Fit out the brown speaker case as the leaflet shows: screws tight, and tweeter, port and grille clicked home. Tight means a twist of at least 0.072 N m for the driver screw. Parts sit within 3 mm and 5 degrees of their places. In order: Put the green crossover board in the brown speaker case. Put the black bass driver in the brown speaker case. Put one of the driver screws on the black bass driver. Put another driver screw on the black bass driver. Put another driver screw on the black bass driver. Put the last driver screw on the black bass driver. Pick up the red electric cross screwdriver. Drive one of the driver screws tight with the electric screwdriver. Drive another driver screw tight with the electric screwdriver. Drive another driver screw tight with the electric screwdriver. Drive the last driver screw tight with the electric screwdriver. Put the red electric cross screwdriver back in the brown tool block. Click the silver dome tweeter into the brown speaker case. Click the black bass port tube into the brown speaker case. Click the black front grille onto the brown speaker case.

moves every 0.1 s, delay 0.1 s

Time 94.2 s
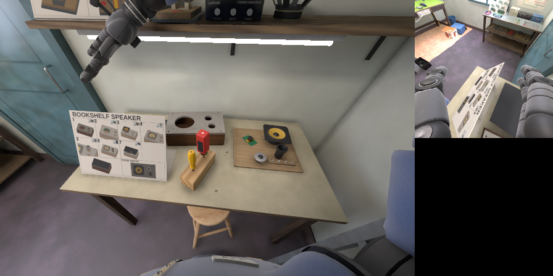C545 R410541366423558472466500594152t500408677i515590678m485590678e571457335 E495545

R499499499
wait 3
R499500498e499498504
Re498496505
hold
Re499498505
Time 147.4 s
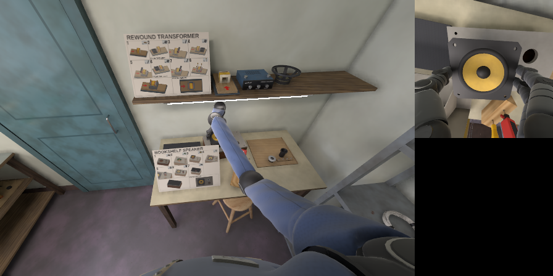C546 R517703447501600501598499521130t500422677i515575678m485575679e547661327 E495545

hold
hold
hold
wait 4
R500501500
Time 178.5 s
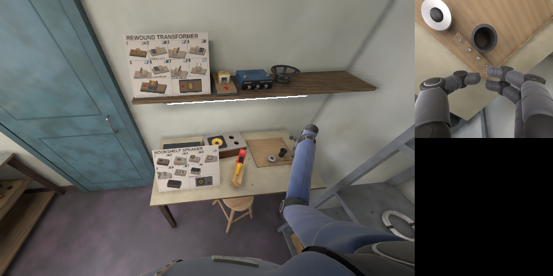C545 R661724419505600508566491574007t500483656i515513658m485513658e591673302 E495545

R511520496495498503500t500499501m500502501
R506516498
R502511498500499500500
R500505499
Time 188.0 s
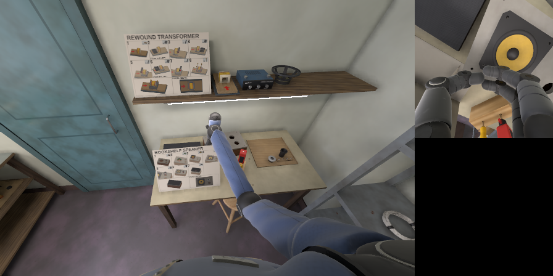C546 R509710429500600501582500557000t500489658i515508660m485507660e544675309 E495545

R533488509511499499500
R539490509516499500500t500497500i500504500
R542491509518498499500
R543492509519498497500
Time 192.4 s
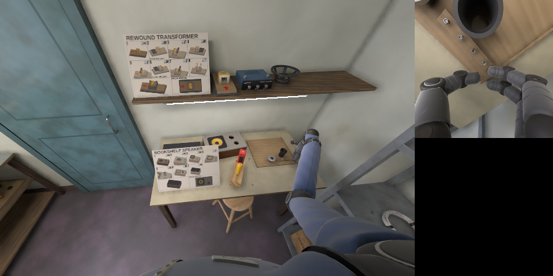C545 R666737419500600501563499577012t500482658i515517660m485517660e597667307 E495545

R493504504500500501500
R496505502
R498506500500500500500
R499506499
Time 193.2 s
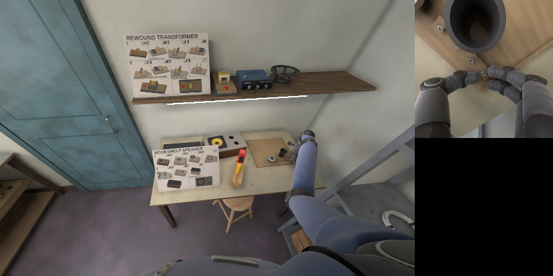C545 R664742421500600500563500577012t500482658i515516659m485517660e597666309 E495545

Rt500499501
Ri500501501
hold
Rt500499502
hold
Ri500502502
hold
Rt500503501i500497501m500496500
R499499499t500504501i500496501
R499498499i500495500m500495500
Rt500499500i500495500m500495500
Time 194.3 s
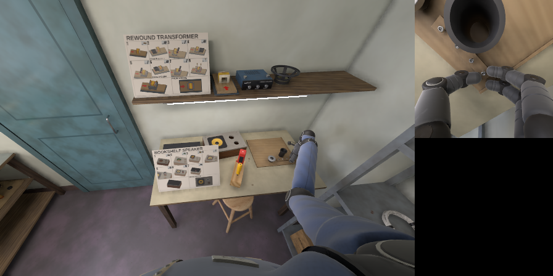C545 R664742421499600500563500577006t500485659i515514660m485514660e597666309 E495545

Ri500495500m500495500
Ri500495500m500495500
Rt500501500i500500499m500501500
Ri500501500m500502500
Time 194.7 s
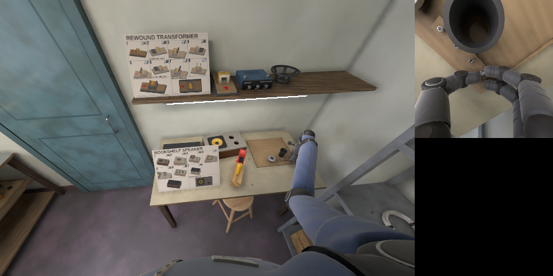C545 R664742421500600500563500577003t500483658i515509660m485508660e597666309 E495545

Rt500503500i500501500m500501500
hold
Ri500499500
hold
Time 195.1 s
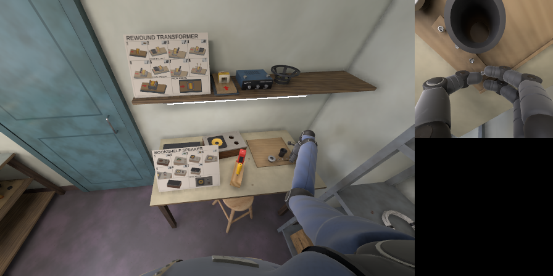C545 R664742421500600500563500577002t500486658i515510660m485510660e597666309 E495545

hold
hold
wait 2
R499496499
R499493499
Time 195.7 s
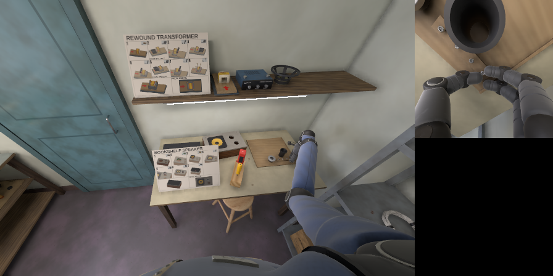C545 R664742421500600500563500577001t500486658i515510660m485509660e597666309 E495545

R499491499
R499491498
R499493498
R499496499
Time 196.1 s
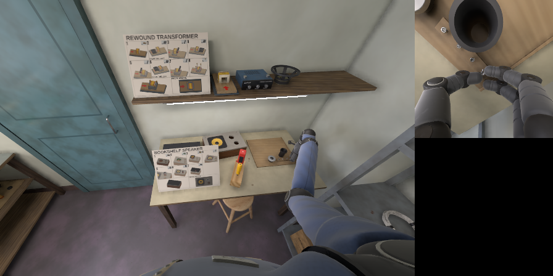C546 R664740421500600500563500577001t500486659i515510660m485509660e596667309 E495545

hold
hold
R498486499
R496473499
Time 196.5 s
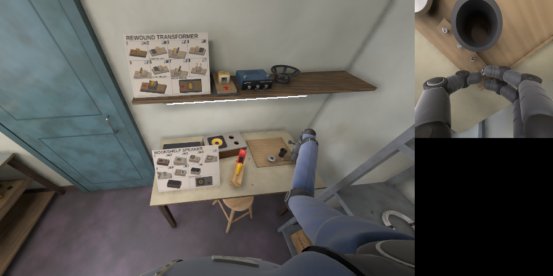C546 R664739421500600500563500577001t500486659i515510660m485509660e596667309 E495545

R488463501500501500500
R478460503500502500500
R466464505500502500500
R456472506499502500500
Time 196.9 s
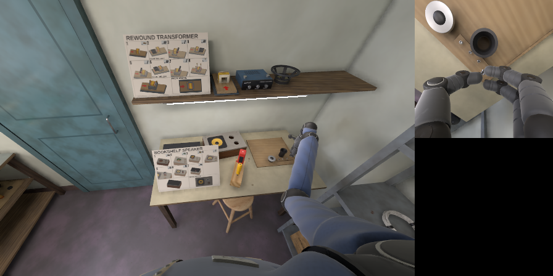C545 R657723422500600501565499576001t500486659i515510660m485509660e592668309 E495545

R450479507499502500500
R447485508499503500500
R445490507499503501500
R445492506500503501500
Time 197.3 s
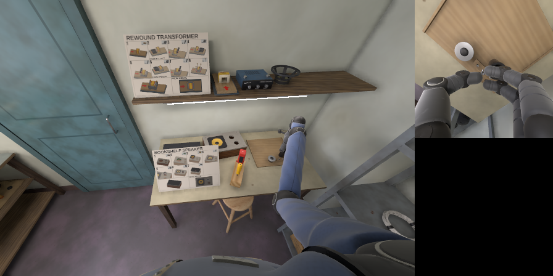C545 R636716426501600500568500573001t500486659i515510660m485509660e584671308 E495545

R445494505500503500500
R444494505500503500500
R445494504500503501500
R445494503500503501500
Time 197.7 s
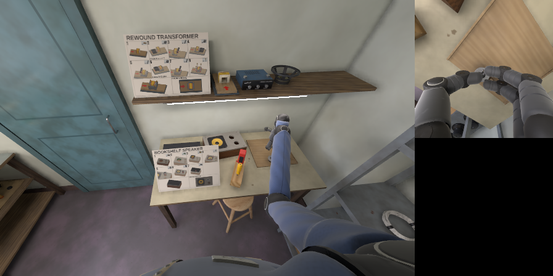C545 R612714428501600500571499570001t500486659i515510660m485509660e575675306 E495545

R445494503500503501500
R445494502500503501500e478502502
R445494501500503501500e478502502
R445495500500503500500e480501501
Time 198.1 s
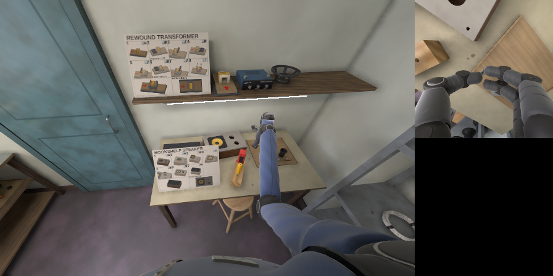C546 R588712430500600500574500567001t500486659i515510660m485509660e566676305 E495545

R445495499500503500500e481500501
R445496499500503501500e482500502
R444497498500503501500e482500502
R445497498500503501500
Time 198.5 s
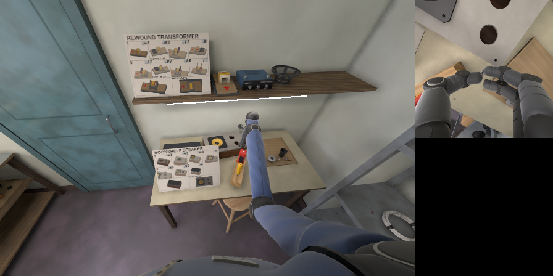C545 R564710430501600500578499563001t500486659i515510660m485509660e558678305 E495545

R445497498500503501500
R444498498500503501500
R445499498500502500500
R445500497500502500500
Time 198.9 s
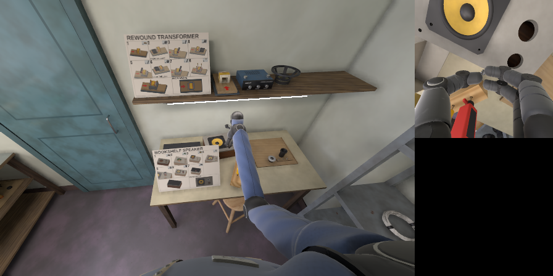C545 R540710430501600500580499560001t500486659i515510660m485509660e551678305 E495545

R445501497500502501500
R446503497500502501500
R453505497
R462506498
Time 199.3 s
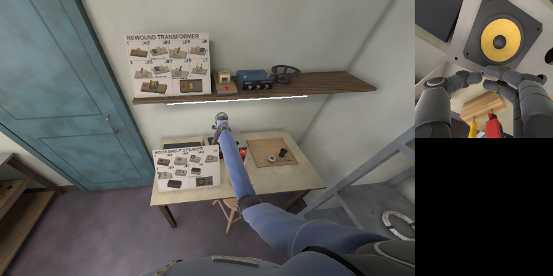C545 R517712429501600500582499557001t500486659i515510660m485509660e544677306 E495545

R476508498
R488509498
R496505498
hold
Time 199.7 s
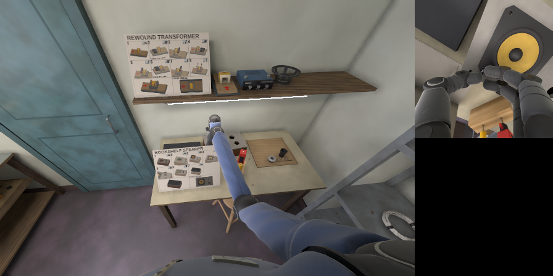C546 R509716429501600500582500557001t500486659i515510660m485509660e540676306 E495545

hold
R499499499
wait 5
R498499500
R498500502
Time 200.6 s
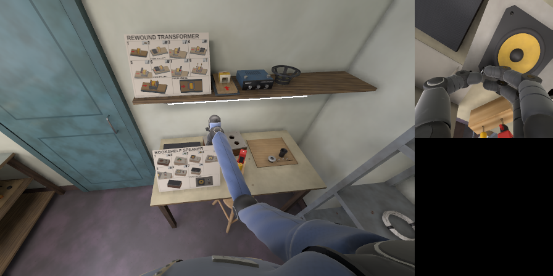C545 R508716429500600500582500557001t500486659i515510660m485509660e539676306 E495545

R498501502
R498502500
R499502499
R500501498
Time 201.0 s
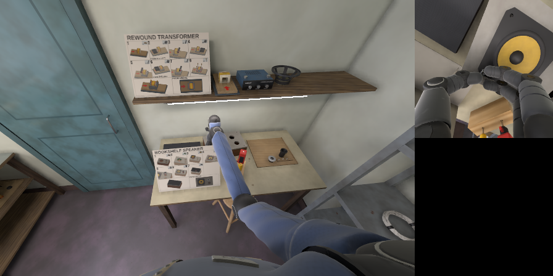C546 R508717430500600500582500557001t500486659i515510660m485509660e539676306 E495545

R501501497
R500502497
R500502499
R499501500
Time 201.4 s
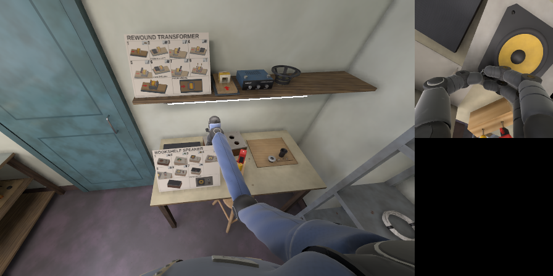C545 R508719429500600500582500557001t500486659i515510660m485509660e539676305 E495545

R499500500
R499501499
R499501499
R499501499
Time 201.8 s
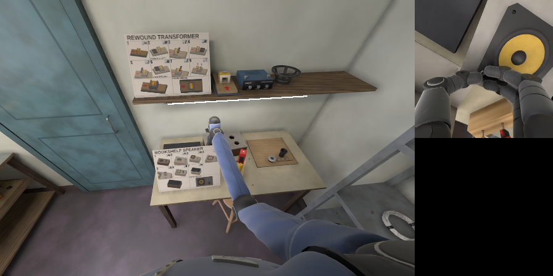C546 R508720430500600500582500557001t500486659i515510660m485509660e539676305 E495545

R499500499
R499500499
R499498499
hold
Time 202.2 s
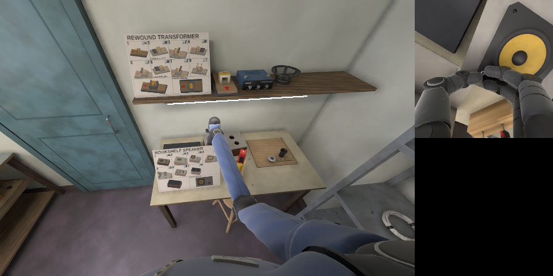C545 R508720430500600500582500557001t500486659i515510660m485509660e539677305 E495545

hold
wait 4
Ri500499500
Rt500499500i500501500m500501500
Rt500497500i500503500m500503500
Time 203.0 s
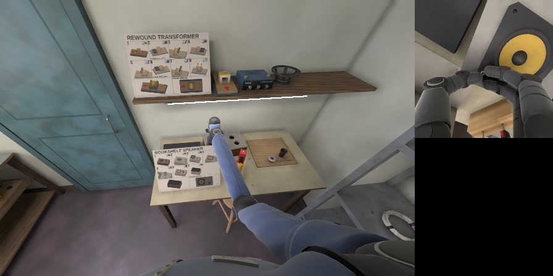C545 R508720430500600500582500557001t500486659i515510660m485509660e539676305 E495545

Rt500496500i500504500m500504500
Rt500495500i500505500m500505500
Rt500498500i500505500m500505500
Ri500503500
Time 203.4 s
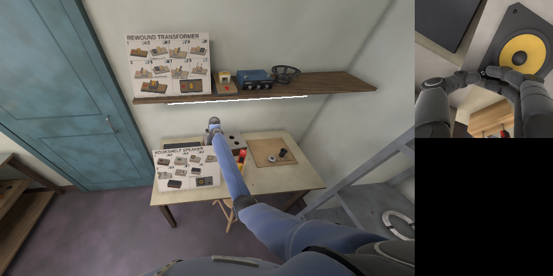C545 R508720430500600500582500557009t500482659i515514660m485513660e539676305 E495545

Rt500501500
hold
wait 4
R500496499
R500487499
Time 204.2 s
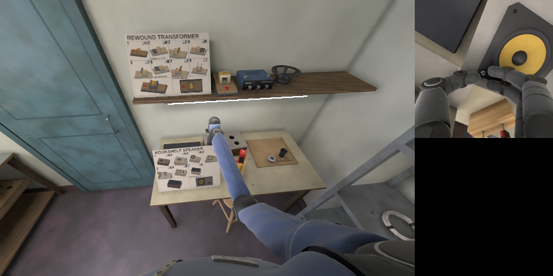C545 R508720430500600500582500557012t500482659i515517660m485516660e539676305 E495545

R503481500501500500500
R511482503502500500500
R522486505505500500500
R532488508510500501500
